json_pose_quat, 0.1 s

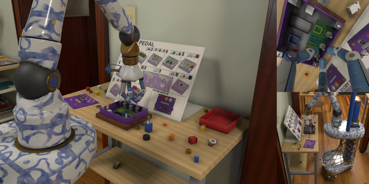R 445 5 72, 12 6 -99, 99 -10 11, 22, tips 0 -19 147, 16 10 147, -16 9 147. Base. Camera -272 -591 432, 74 58 -34, 62 -78 0
{"arm": {"position": [0.445, 0.005, 0.072], "rotation": [0.018, 0.740, 0.670, 0.066], "gripper": 0.022, "thumb": [0.000, -0.019, 0.147], "index": [0.016, 0.010, 0.147], "middle": [-0.016, 0.009, 0.147]}, "base": [0.000, 0.000, 0.000]}

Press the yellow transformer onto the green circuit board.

{"arm": {"position": [0.454, -0.038, 0.090], "rotation": [0.011, 0.833, 0.549, 0.063], "gripper": 0.023, "thumb": [0.000, -0.020, 0.147], "index": [0.017, 0.010, 0.147], "middle": [-0.017, 0.009, 0.147]}}
